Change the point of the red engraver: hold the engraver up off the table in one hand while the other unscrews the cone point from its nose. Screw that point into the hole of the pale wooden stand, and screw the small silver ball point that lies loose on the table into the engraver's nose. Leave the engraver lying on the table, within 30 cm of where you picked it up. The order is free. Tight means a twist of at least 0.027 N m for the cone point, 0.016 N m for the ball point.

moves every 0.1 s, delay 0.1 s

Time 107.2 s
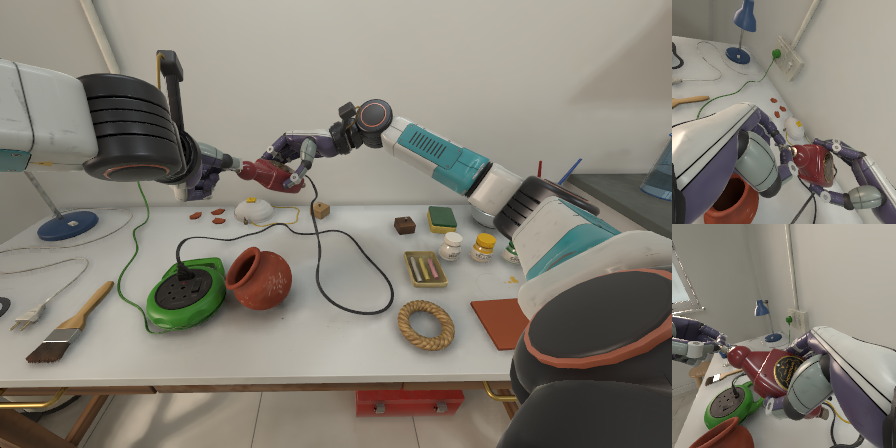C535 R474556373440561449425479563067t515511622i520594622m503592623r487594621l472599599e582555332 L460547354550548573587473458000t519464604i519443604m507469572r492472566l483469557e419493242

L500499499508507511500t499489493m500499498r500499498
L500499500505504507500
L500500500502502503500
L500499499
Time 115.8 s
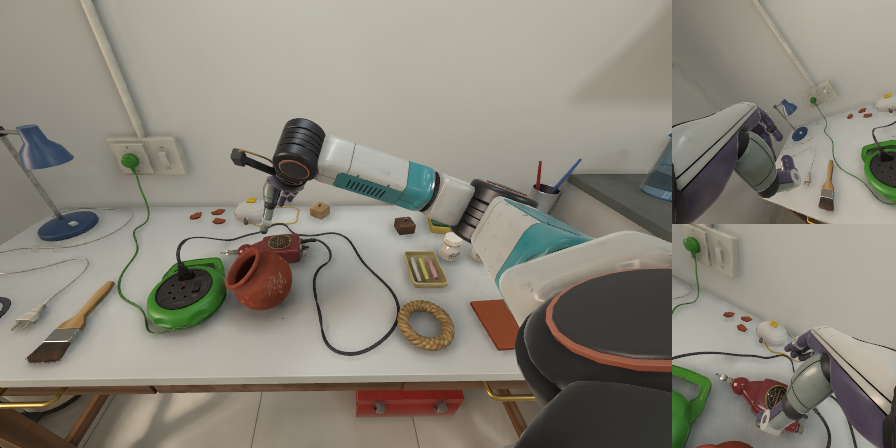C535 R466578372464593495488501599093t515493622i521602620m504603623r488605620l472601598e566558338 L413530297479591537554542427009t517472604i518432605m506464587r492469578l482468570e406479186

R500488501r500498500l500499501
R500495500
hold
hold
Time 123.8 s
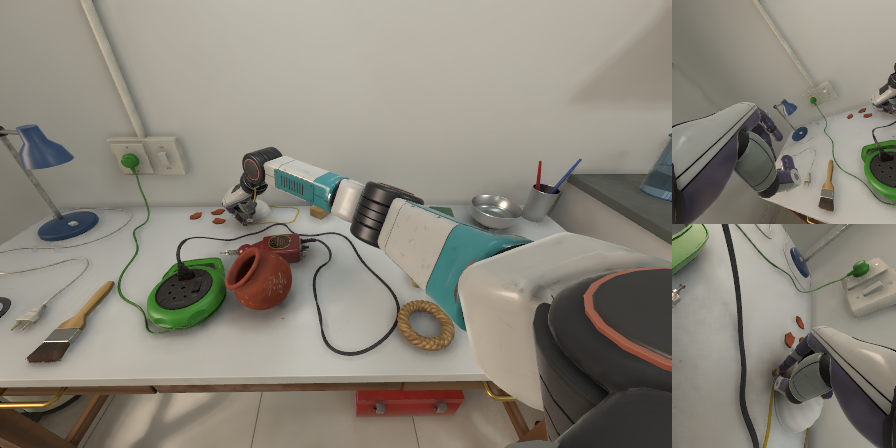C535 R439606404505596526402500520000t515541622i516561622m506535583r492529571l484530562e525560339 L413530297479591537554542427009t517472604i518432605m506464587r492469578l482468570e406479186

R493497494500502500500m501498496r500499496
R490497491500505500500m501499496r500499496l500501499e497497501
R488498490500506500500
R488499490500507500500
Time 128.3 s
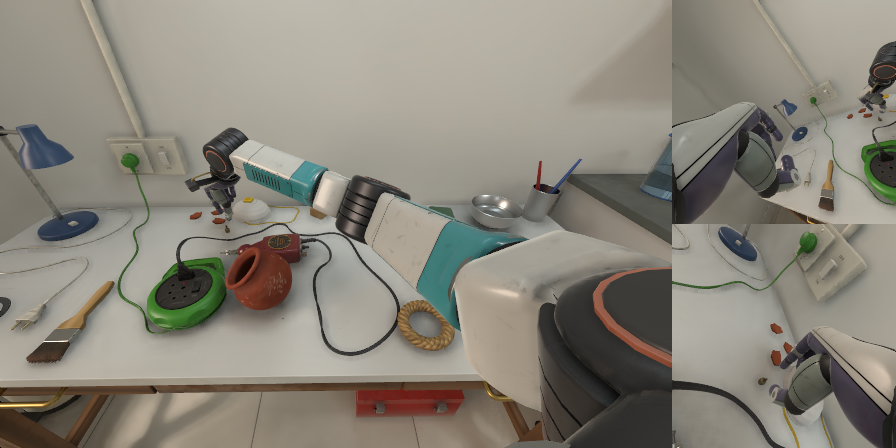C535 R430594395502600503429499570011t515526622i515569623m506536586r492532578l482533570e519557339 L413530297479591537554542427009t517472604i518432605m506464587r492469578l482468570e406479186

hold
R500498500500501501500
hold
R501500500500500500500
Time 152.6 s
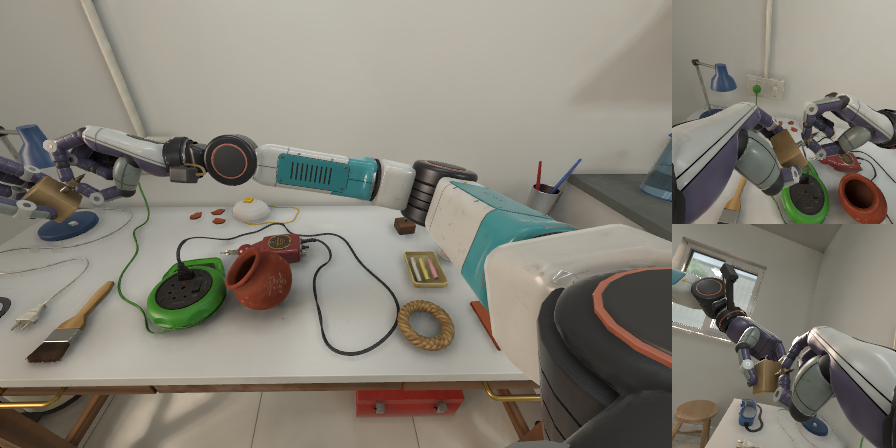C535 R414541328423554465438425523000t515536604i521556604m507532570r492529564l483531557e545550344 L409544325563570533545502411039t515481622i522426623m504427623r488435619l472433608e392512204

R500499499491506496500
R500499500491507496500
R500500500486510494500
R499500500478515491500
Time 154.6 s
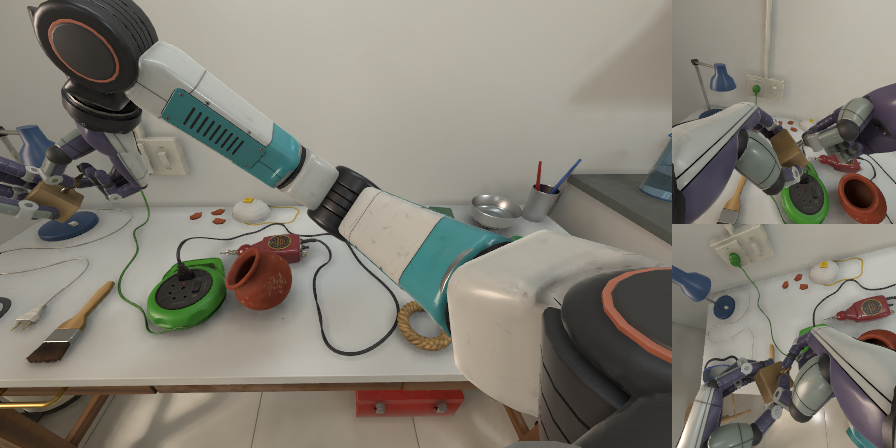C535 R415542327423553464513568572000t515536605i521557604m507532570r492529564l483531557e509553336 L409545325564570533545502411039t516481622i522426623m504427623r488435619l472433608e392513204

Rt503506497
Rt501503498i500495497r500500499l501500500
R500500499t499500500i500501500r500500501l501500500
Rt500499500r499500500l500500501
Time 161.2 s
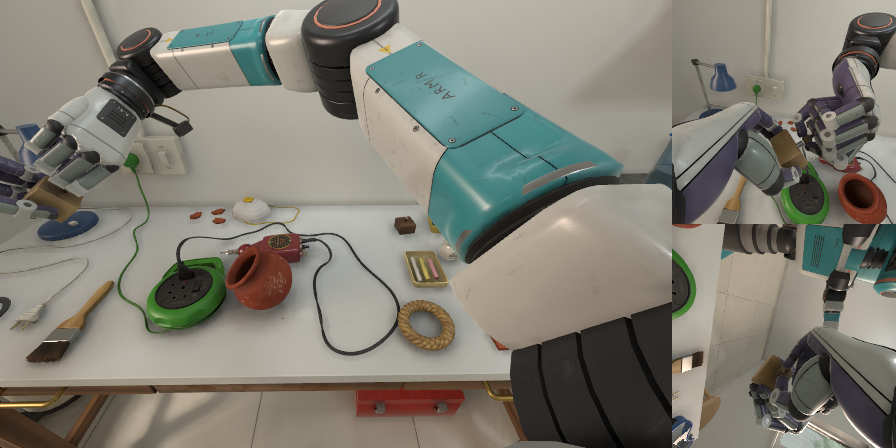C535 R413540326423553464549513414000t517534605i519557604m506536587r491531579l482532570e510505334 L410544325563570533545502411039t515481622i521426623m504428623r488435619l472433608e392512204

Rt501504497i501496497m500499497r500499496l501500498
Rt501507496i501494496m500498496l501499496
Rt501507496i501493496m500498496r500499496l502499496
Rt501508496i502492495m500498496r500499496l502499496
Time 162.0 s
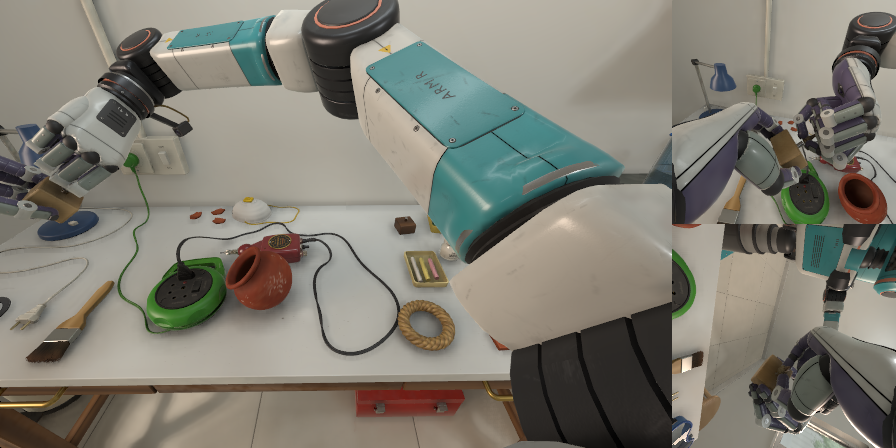C535 R414540326423553464549513414000t517537604i519556603m506533579r492529572l484531562e510505334 L410545325563570533545502411039t514481622i521427623m504428623r488435619l472433608e392512204

Rt500500499i501500500m500500502r500501502l500501502
Rl500500502
Rt500499500i501500500l500500502
Rt500499500i500501500
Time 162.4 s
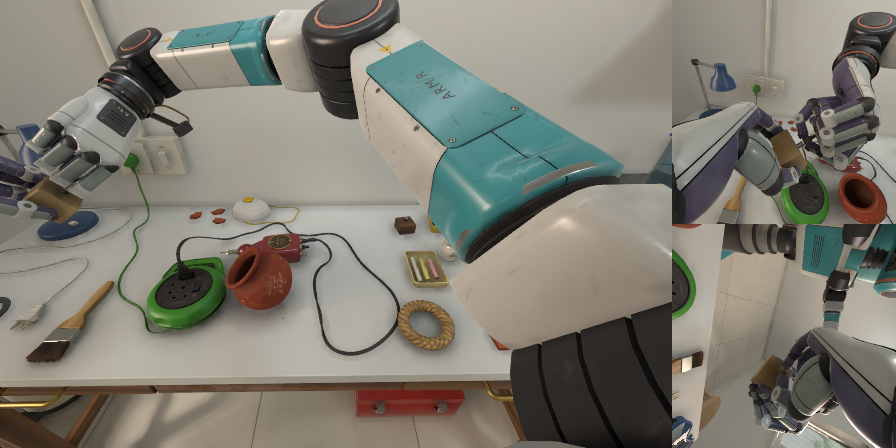C535 R414540326423553464549513414000t517536604i520557604m506533580r492530573l484531563e510505334 L410545325563570533545502411039t514481622i521427623m504428623r488435619l472433608e392512204

Rt500498500
Rt500494499i499505500m500501501l500500501
Rt500490501i498511501m500502503r500500502l500500503
Rt500489500i498509501m500502504r500501503l499501504
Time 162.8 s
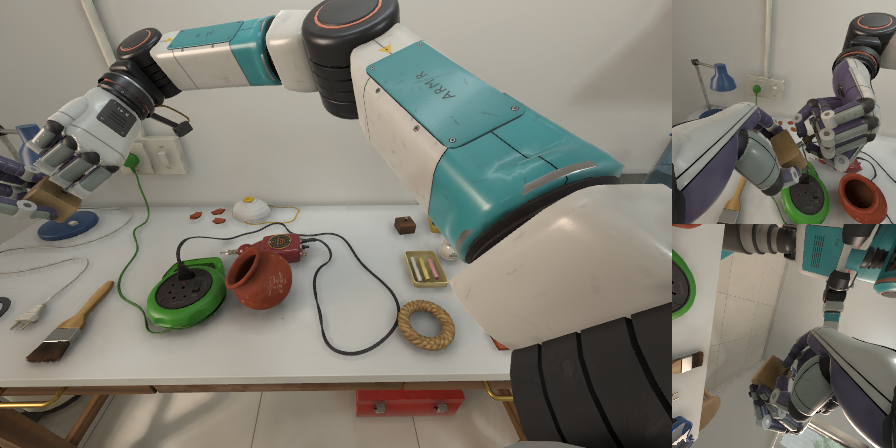C535 R414541326423553464549512414000t517532604i520560604m506533581r492530574l483531563e510505334 L410544325563570534545502411039t514481622i521427623m504428623r488435619l472433608e392512204

Rt500496500m500502504l499501504 Lt506463486m501515495
Rt500501499m500501503r500501502l499501504
Rm500501502l500501504
hold
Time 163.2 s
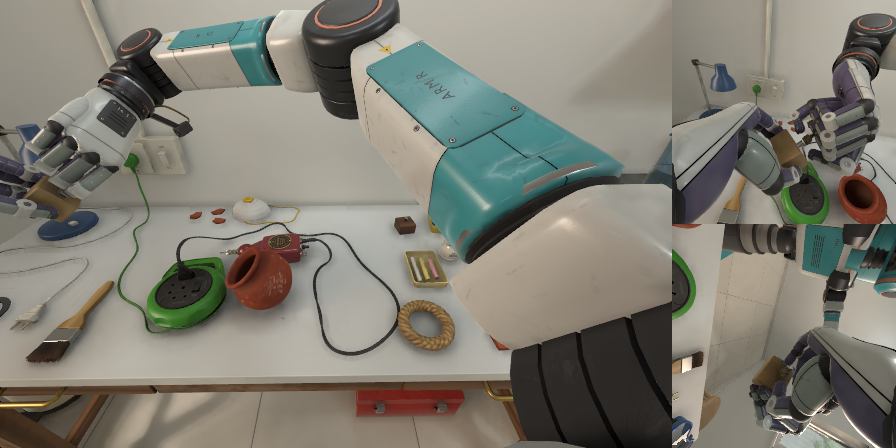C535 R414541326423553464549512414010t517527604i518568605m507536586r492532578l482532570e510505334 L410544325563570534545502411039t515481622i521426623m504428623r488435619l472433608e392512204

Rm500501501l500501502
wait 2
R501499501
hold
R501500501
hold
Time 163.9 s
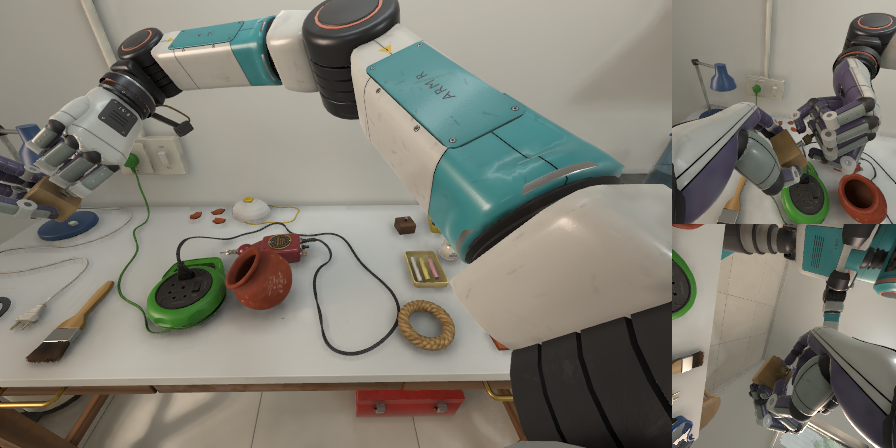C535 R414541327423553464549513414010t517527604i518568605m507536587r492532578l482532570e510505335 L410544325563570533545502411039t515481622i521426623m504428623r488435619l472433608e392512204

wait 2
Rt501503500i500497500
Rt500505501i500495500
Rt500504500
Rt500503500i500495499
Rt500502500i501495499
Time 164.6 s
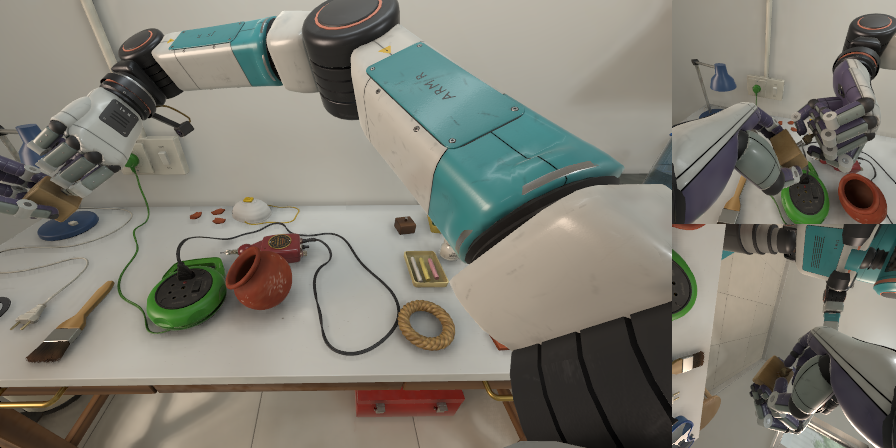C535 R414541327423553464549512414004t517531604i518564605m507536587r492532578l482532570e510505335 L410544325563570533545502411039t515481622i521426623m504428623r488435619l472433608e392512204

Ri501495499
Rt500502500i501495499
Rt500503500i500495499
Rt500504500i500498500
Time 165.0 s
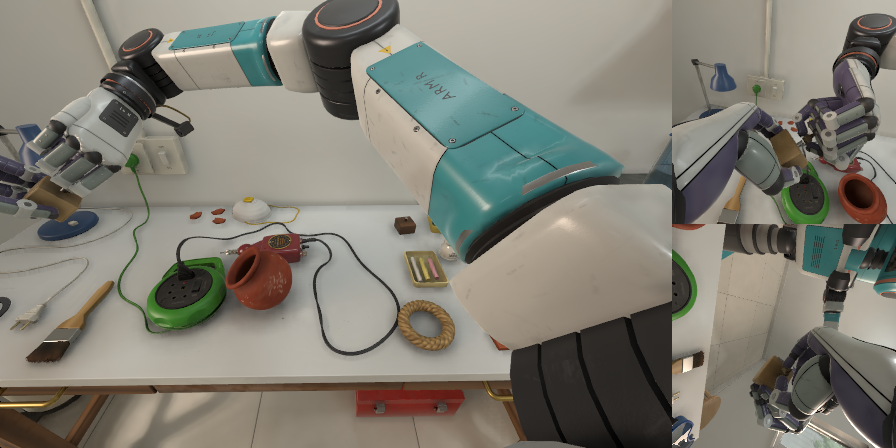C535 R414541327423553464549512414000t517533604i519558604m507536587r492532578l482532570e510505335 L410544325563570533545502411039t516481622i521426623m504428623r488435619l472433608e392512204

Rt500501499i500498499
Rt501504497i501495497m500499497r500499497l501500498
Rt501507495i502492494m500498496r500499496l501499496
Rt501508495m500498496l502499496
Rt501509495i502490494m500498496r500499496l502499496
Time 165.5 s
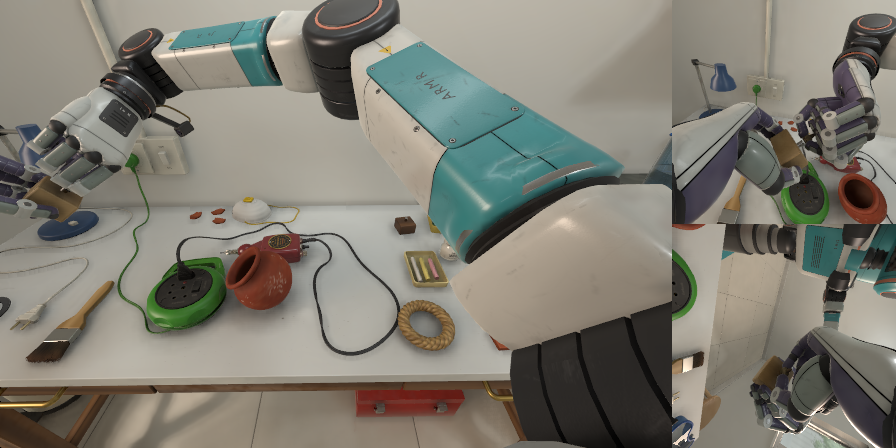C535 R414541327423553464549513414000t518535604i519557604m507536584r492531576l482532568e510505335 L410544325563570533545502411039t516481622i521426623m504428623r488435619l472433608e392512204

Rt501508496m500498496r500499496l501499496
Rm500499496r500499496l501499496
Ri501491495m500499496r500499496l501499496
R501499500496503498500m500499496r500499496l501500496
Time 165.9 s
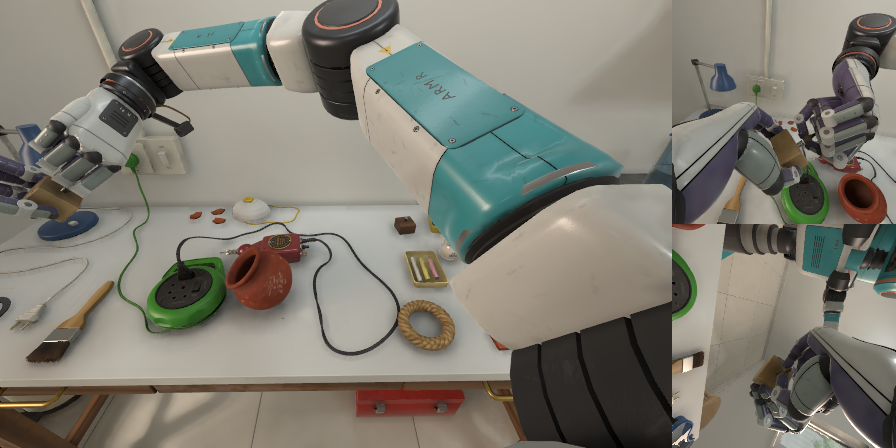C535 R414541327423553464549512414000t518536604i520557604m507533580r492530572l483531563e510505335 L410544325563570533545502411039t516481622i521427623m504428623r488435619l472433608e392512204

R501499500489508495500m500499496r500499496
R501499500479514491500i502490494m500499496r500499496e509509506
R500499500470521487500m500499496r500499496l500500498
R499500500465524484500
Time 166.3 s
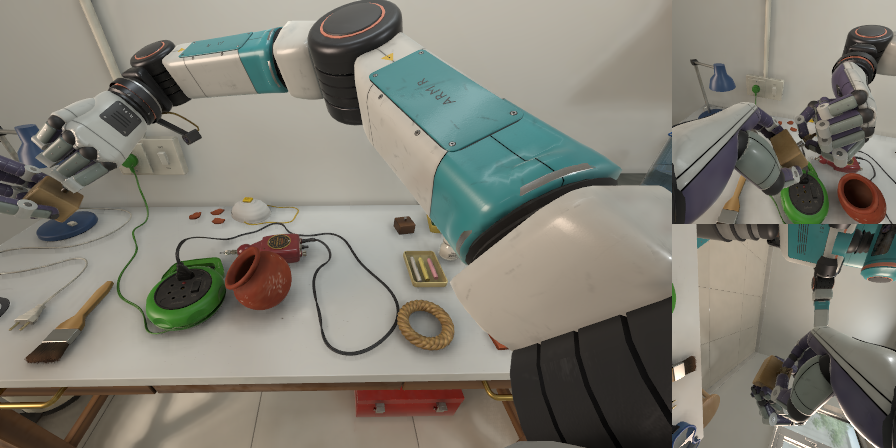C535 R414540327423553464538494408000t518536604i519557604m507532575r492529568l484530559e511507336 L410544325563570533545502411039t515481622i521427623m504428623r488435619l472433608e392512204

R500499500463525484500i502491494m500500497r500500496l500501499
R500499500463525484500e531510511 Le501500500
R501500500463525484500
R501500500463526484500
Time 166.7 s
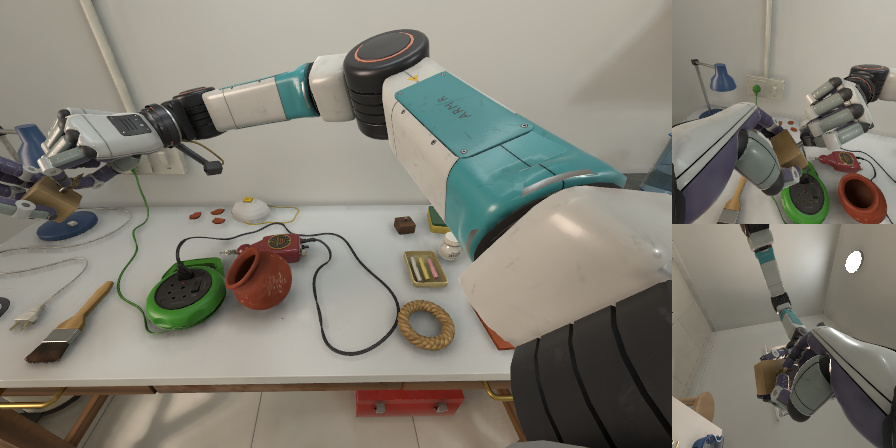C535 R413540327423553464496440420000t518536604i519557604m507532571r492528565l483531557e522513341 L409544324563570534545502411039t515481622i522427623m504428623r488435619l472433608e392512204

R502499500463526484500
R502499501463526484500e533509505
R501500500463526484500
R502500499470521487500
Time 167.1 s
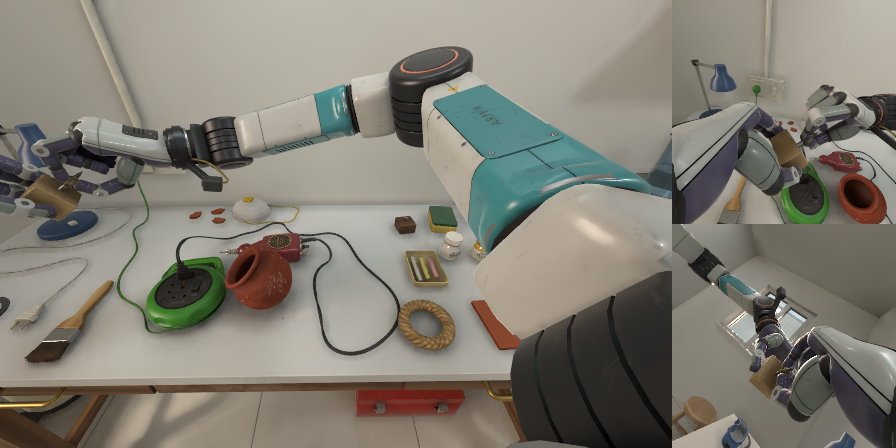C535 R413541328423553464454415473000t518537604i519557604m507532571r492528564l483531557e537517344 L410544324563570534545502411039t515481622i522427623m505428623r488435619l472433608e392512204

R502500499483512492500
R501499499491506496500
R500499499494505497500
R501498499494505497500
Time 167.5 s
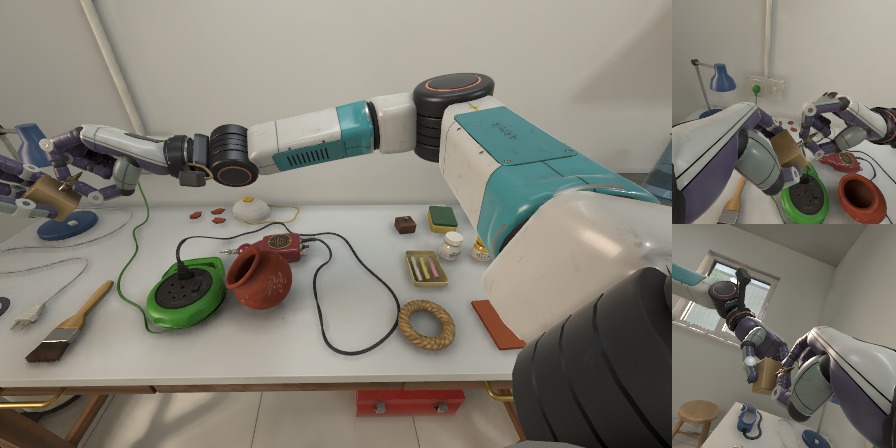C535 R414541328423553464440421510000t517537604i519557604m507532571r492528564l483531557e544523345 L410544324564570533545502411039t515481622i522427623m505428623r488435619l472433608e392512204

R501498499494504498500
R499499498494504498500
R499499497494504497500e502548498
R501499497494504497500e499558494 Lt507463486
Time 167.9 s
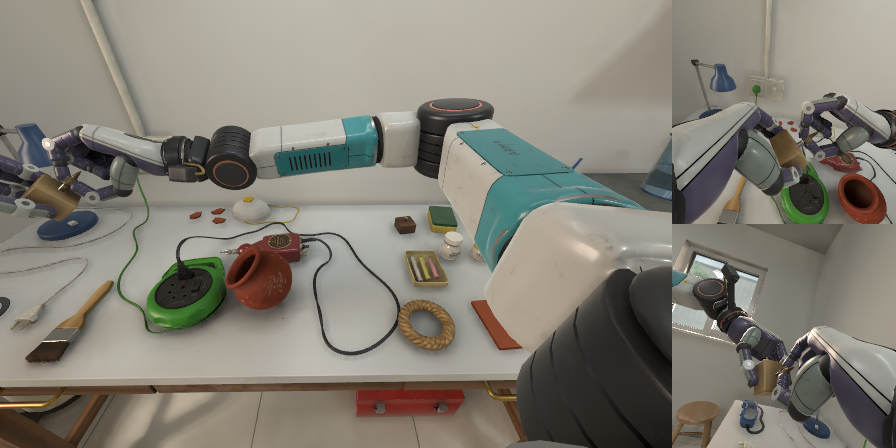C535 R414541328423553464438425522000t517537603i519557604m507532571r492528564l483531557e546532346 L410544324564570534545502411039t515481622i522427623m505428623r488435619l472433608e392512204

R502499501494505498500e497553492
R502499501494505498500
R501500500490507495500
R500500500481513491500
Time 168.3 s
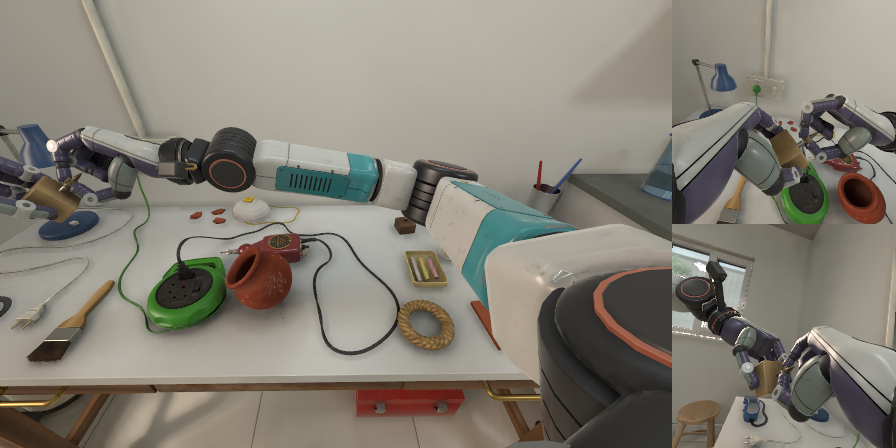C535 R414542328424554464436432535000t517537603i519558604m507532571r492528564l483531557e545555342 L410544324564570533545502411039t516482622i522427623m505428623r488435619l472433608e392512204

R501499500473519488500
R501499500468523486500
R500499499465526485500
R500499499464527484500
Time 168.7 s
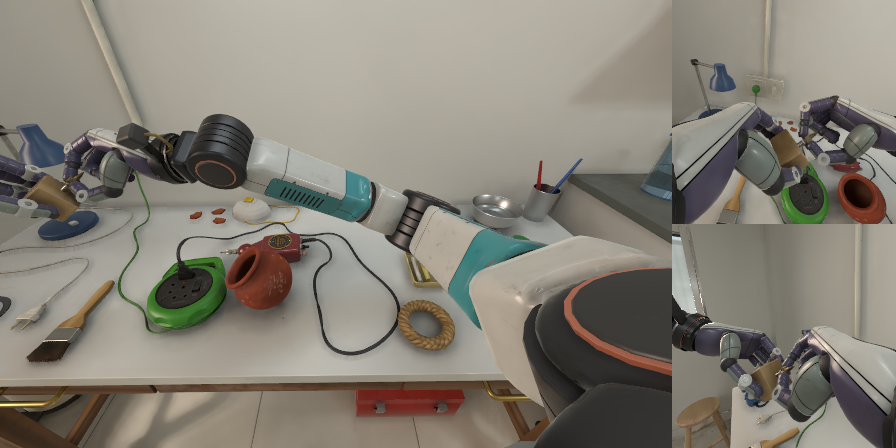C535 R414542328424553463439462569000t517537603i519558604m507532571r492528564l483531557e538565339 L410544325564570533545502411039t516482622i522427623m505428623r488435619l472433608e392512205

R500498497464526483500t501506497i502489492m500500499 L500499499
R500498498464526483500e459485498
R500498498464526483500
R500498498463526482500
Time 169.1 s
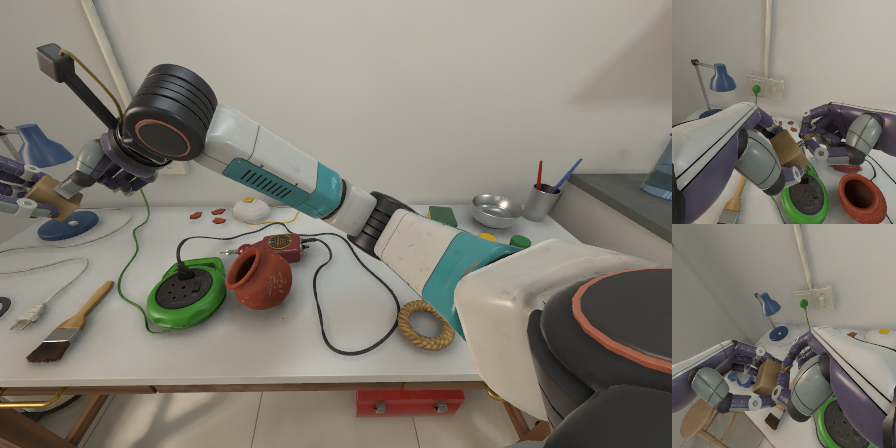C535 R415542327423552463470521593000t517537603i521558604m507532570r492528564l483531557e522563337 L410544325564570534545502411039t517482622i521427623m505429623r488435619l472433608e392512204

R500498498464525482500e467474497
R500498498470521485500e482468503
R501498499478516489500e493471505 Lt503462486m500513496
R501498500488509494500
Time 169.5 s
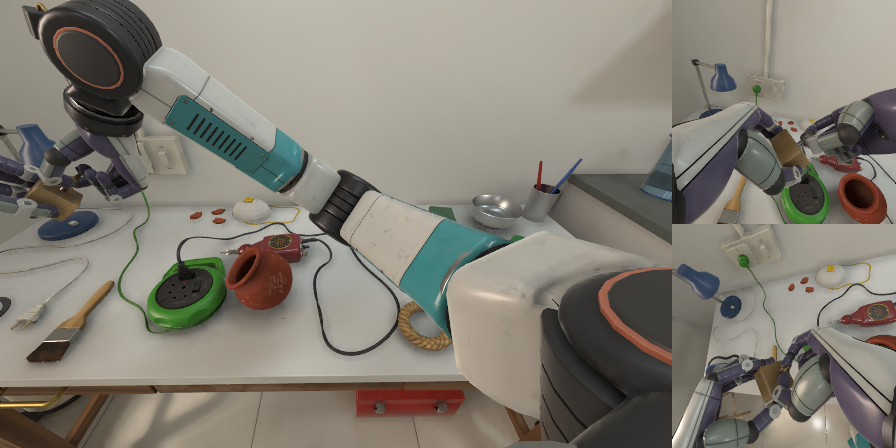C535 R415542327423553463512568572000t517538603i522557604m507532570r492528564l483531557e509553336 L410544325564570534545502411039t518482622i521427623m505429623r488435619l472433608e392512204

R500498500496504498500
Rt503505497
R500499500
Rt502505498
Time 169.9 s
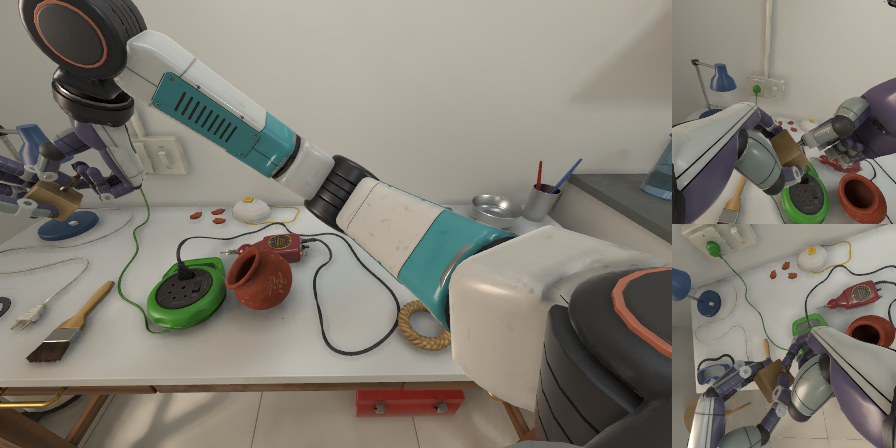C535 R415542327423553464522575563000t517537603i522557604m507532570r492528564l483531557e508549337 L410544325564570534545502411039t517482622i521427623m504429623r488435619l472433608e392512204

Rt500502499i499496497r500500499
Rt499500500i500501500r500500501
Rt499499500r499500500 Lt502462486
Rr500500499 L501499499
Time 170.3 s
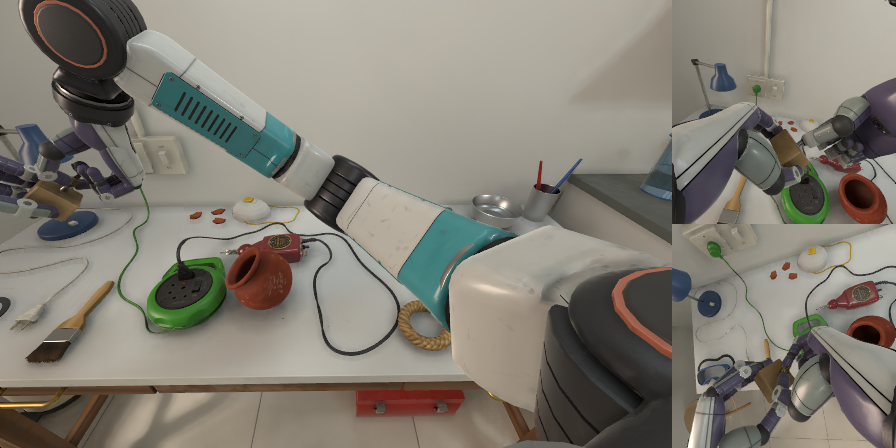C535 R415542327423553464522575563000t517537604i521559605m507532570r493528565l483531557e508549336 L410544325564570533545502411039t517482622i521427623m504429623r488435619l472433608e392512204

R500500500t500498500i501500500r500500499
Rt500497500i500501500
R500499499t501493501i500506501m500500504r500500502l500500502 L500499499
R500499499t501490501i498509501m500502509r499501505l500499505
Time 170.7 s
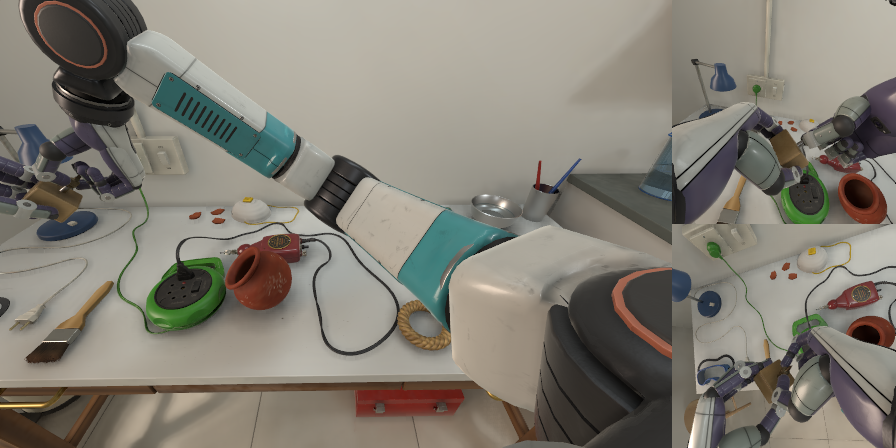C535 R415542327423553464522575563000t516535604i522560605m507532570r492528565l483531557e508549337 L409545325563570534545502411039t516482622i521427623m504428623r488435619l472433608e392512204

Rt501494500i497507500m500503512r499501506l499500509
Rm500502510l499500505
Ri498501500m499502508r500501503l500500506
Ri498500500m499502505r500501503l500501507
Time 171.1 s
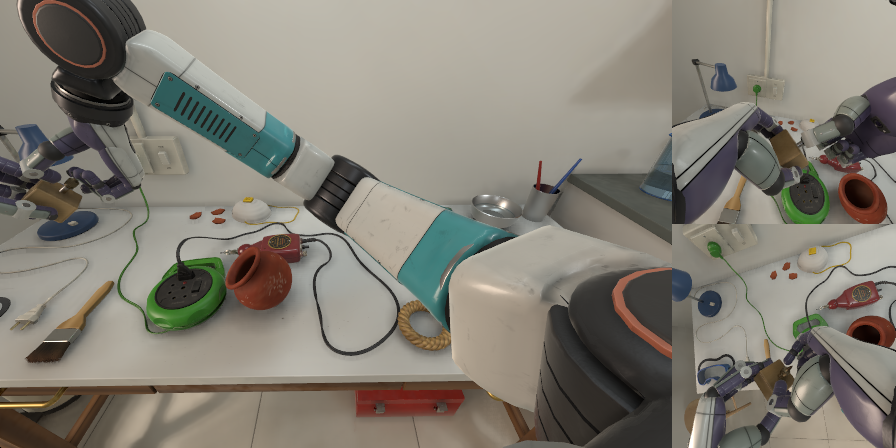C535 R414542326423553464522575563009t517527604i519568605m507534582r492529572l482531564e508549337 L409544324563570534545502411039t516482622i521427623m504428623r488435619l472433608e392512204

R501500500507495503500r500501503e507499503
R501500501515489507500r500501503l500502504
R502500502525483511500r500501503
R501500501534477515500l500501502
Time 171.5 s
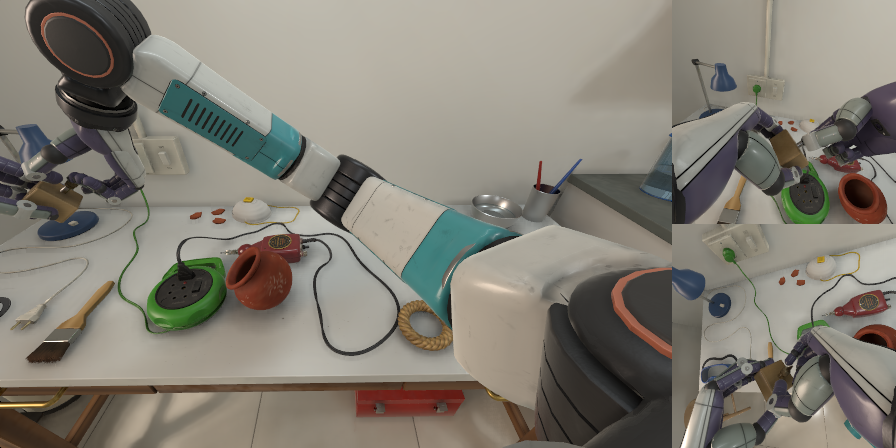C535 R414542327423553464513568572010t517527604i518568605m506536586r492531576l482531569e511550338 L410545325563570534545502411039t516482622i521427623m504428623r488435619l472433608e392512204

R500499501538474518500m500500501e539514507
R500500501538473518500
R501500501538473518500l501500500 L500499500
R500500501539474518500e539512501
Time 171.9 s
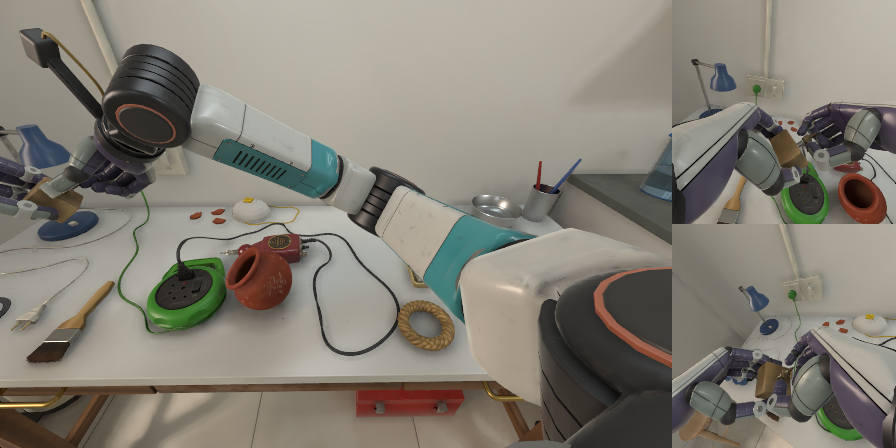C535 R414542327424554464464511593010t517527604i517568605m506536587r492531578l481532571e531558341 L409545325563570534545502411039t516482622i521427623m504428623r488435619l472433608e392512204

R500499501539474519500
R500498500538473518500
R500499501530479515500
R500498502519486510500
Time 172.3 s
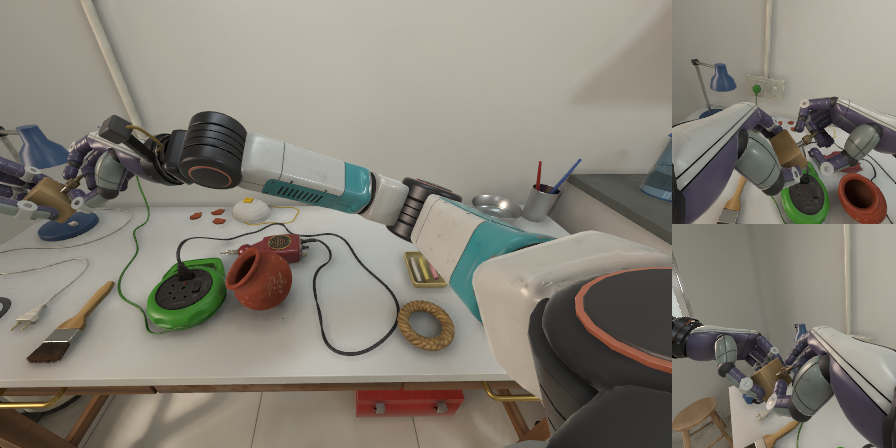C535 R414542327424554465438456565010t517527604i517568605m506536587r492531578l482532570e541558341 L409545325563570533545502411039t516482622i521427623m504428623r488435619l472433608e392512204

R500498501514490507500
R500498500513490507500
R499500499513490507500
R499499500513491506500
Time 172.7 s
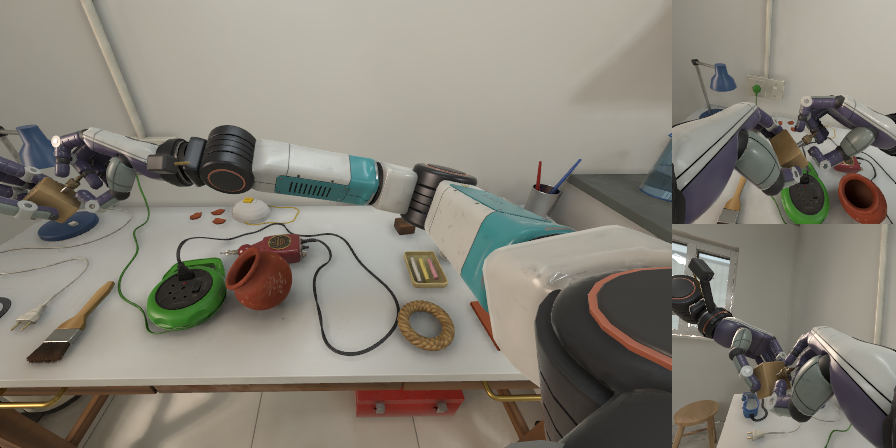C535 R414542328423553464436434539010t517527604i517568605m506536587r492531578l482532570e545551343 L409545325563570534545502411039t516482622i521427623m504428623r488435619l472433608e392512204

R500498500512492506500
R501497502511494505500e498454503
R502499501510493504500 L501499499
R501501499510492504500e493481500
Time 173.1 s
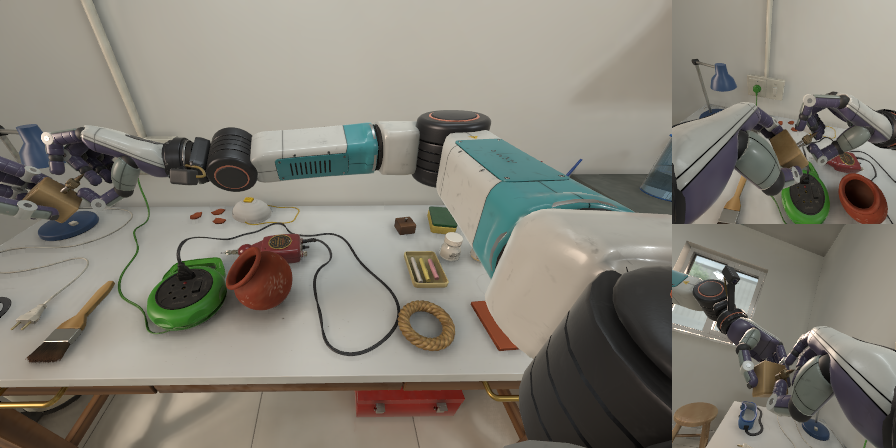C535 R414541328422553465439422518010t517527604i517568605m506536587r492531578l482532570e546532345 L409545325563570534545502411039t516482622i521427623m504428623r488435619l472433608e392512204

R500500500510493504500 L500499500
R500501500510493504500 L501499500
R500498499512492505500 L501498500
R500499499520486509500
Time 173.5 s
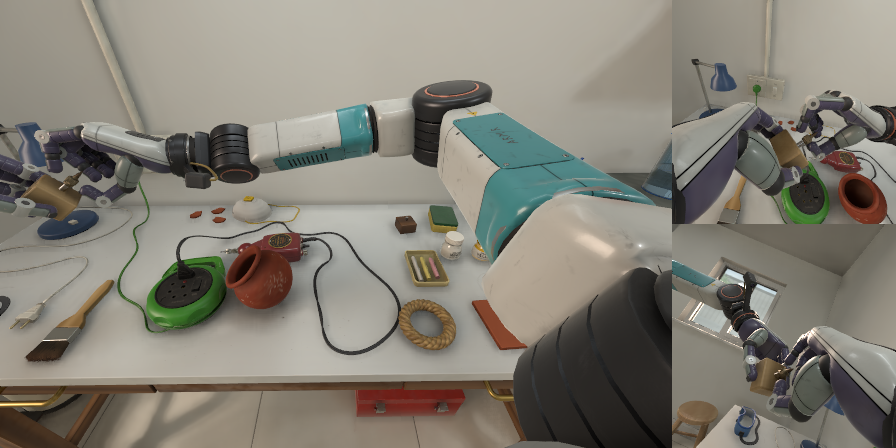C535 R414540328423553464445417496010t517527604i517568605m506536587r492531578l482532570e542523345 L410544325563570533545502411039t516482622i521427623m504428623r488435619l472433608e392512204

R499499500531479514500e474483497
R499499498538475517500
R499498497539473517500
R500499498539473517500 L500500499
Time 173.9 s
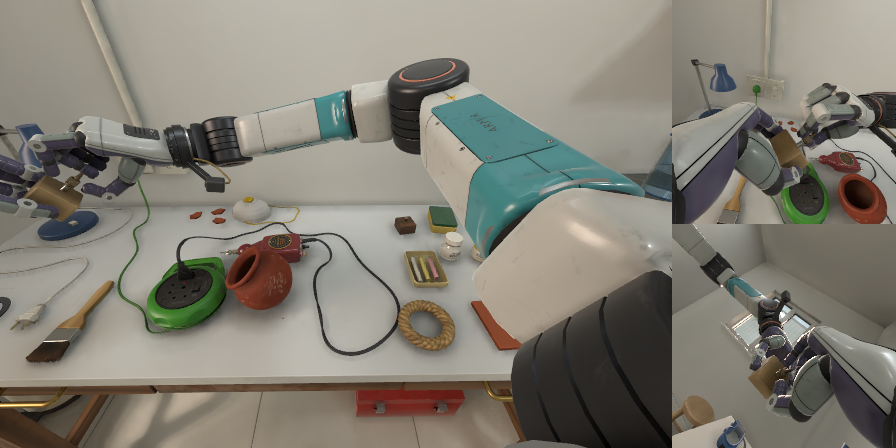C535 R414541328422552465468419450010t517527604i517568605m506536587r492531578l482532570e533519344 L410544325563570534545502411039t516482622i521427623m504428623r488435619l472433608e392512204

R500498498539473517500
R500498497539473517500e465485489
R500498497538474517500
R500498498532478515500
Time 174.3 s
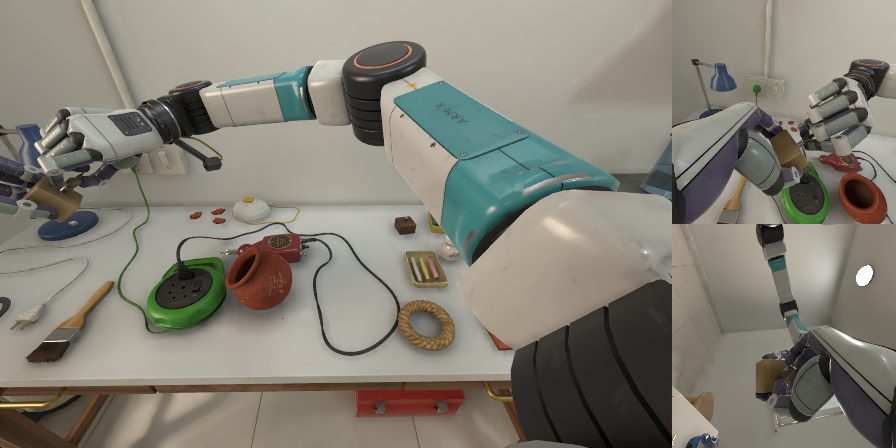C535 R414541327423553465515461409010t517527604i517568605m506536587r492531578l482532570e518514340 L410544325563570534545502411039t516482622i521427623m504428623r488435619l472433608e392512204

R500499498524483511500
R500499499514490506500
hold
hold
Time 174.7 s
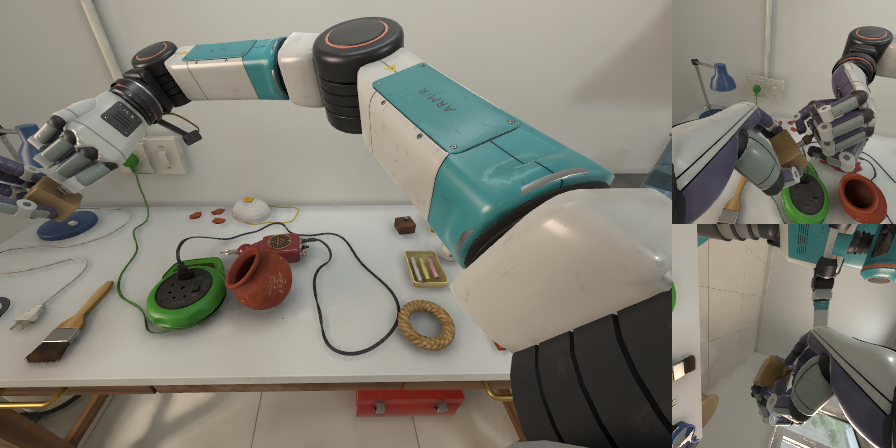C535 R414540327423552464543501410010t517527604i517568605m506536587r492531578l482532570e512510337 L410544325563570533545502411039t516482622i521427623m504428623r488435619l472433608e392512204

R499500499
hold
hold
R501499499499499499500
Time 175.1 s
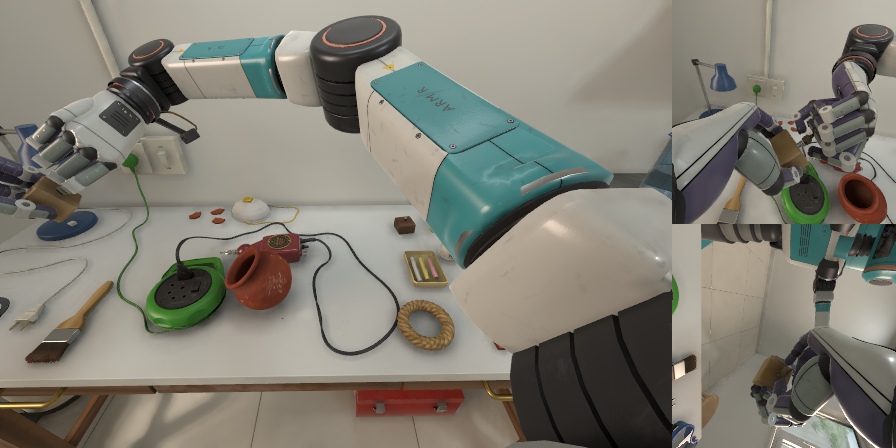C535 R413540327423553464543501410010t517527604i517568605m506536587r492531578l482532570e511509337 L409544324563570534545502411039t516482622i521427623m504428623r488435619l472433608e392512204

R502500498499498498500
R502500498499497498500
R502500499 L501499500
hold
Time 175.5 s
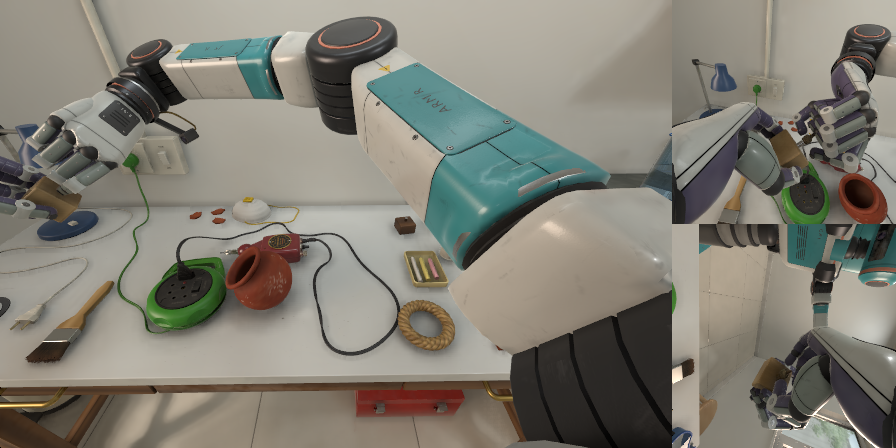C535 R414541326425554461546499411010t517527604i517568605m506536587r492531578l482532570e509510336 L409544324563570534545502411039t516482622i521427623m504428623r488435619l472433608e392512204

hold
hold
R501499500
R502498501
hold
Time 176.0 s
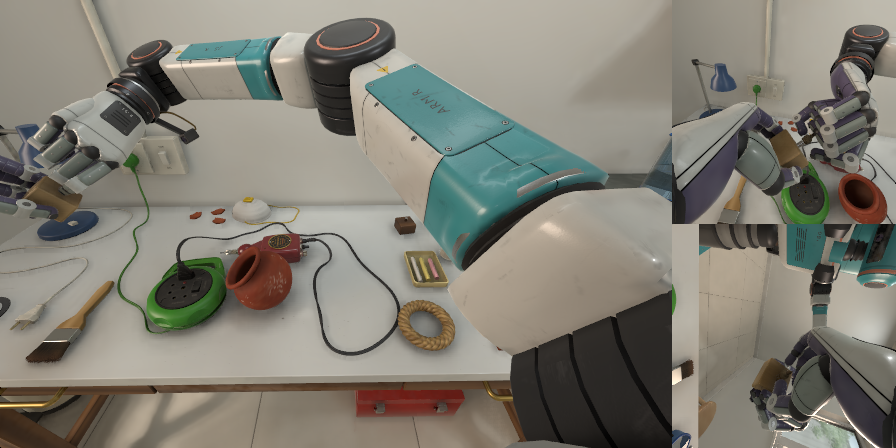C535 R414541326426554461546499411010t517527604i517568605m506536587r492531578l482532570e509510336 L409544325563570534545502411039t516482622i521427623m504428623r488435619l472433608e392512204

hold
hold
Rt500503500i500496499
Rt500505500i501495499
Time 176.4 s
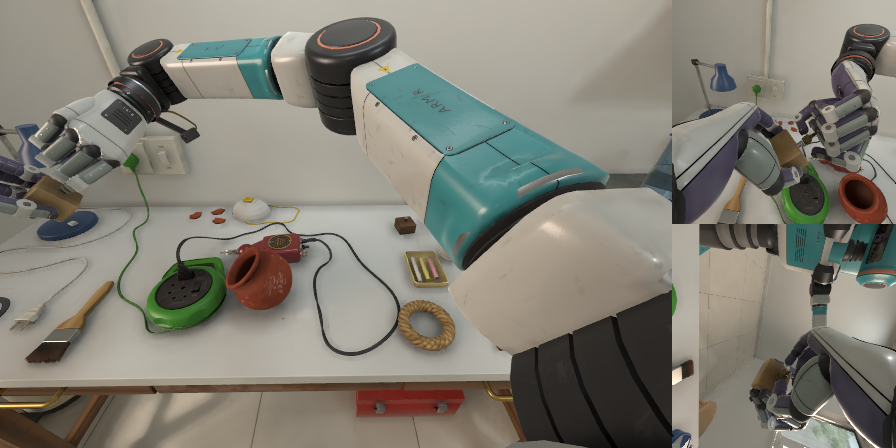C535 R415540326426554461546499411010t517527604i517568605m506536587r492531578l482532570e510510336 L410544325563570533545502411039t516482622i521427623m504428623r488435619l472433608e392512204

Ri501495499
R500500500i501495499 L500500500
Ri500495499 L500500501
R501499500t500502500
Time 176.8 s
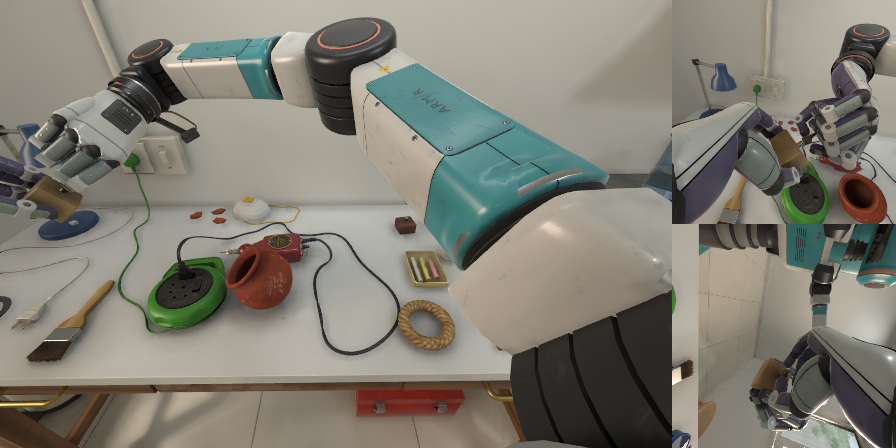C535 R415540327425554461546499411002t517532604i519562604m506536587r492531578l482532570e510510336 L410544325564570533545502411039t515482622i521427623m504428623r488435619l472433608e392512204

R501499500t500497500i500496499 L501499500
Ri500496499
Ri500496499
Ri500496499 L500499498
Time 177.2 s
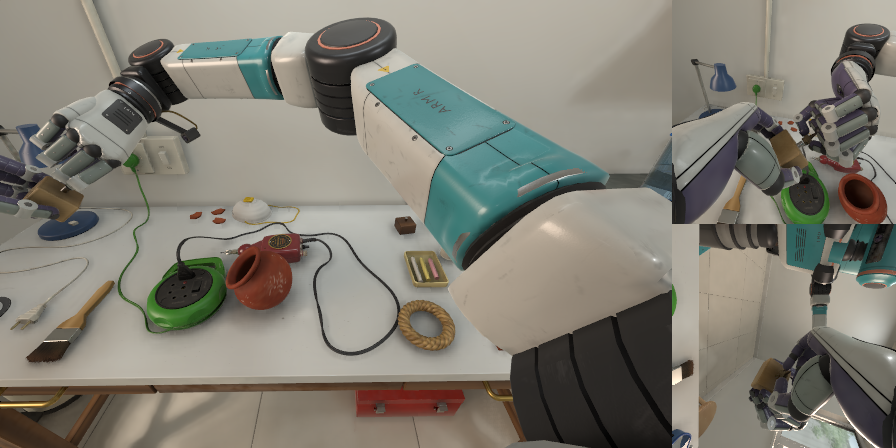C535 R415540327425554461546499411002t517530604i519557603m506536587r492531578l482532570e510510336 L410544325564570533545502411039t515482622i521427623m504428623r488435619l472433608e392512205

Ri500496499
Rt500502499i500499499m500500499 L500499499
Rt501506498i501496497m500499497r500499497l501500498
Rt501510496i502493495m500498496r500499496l501499496
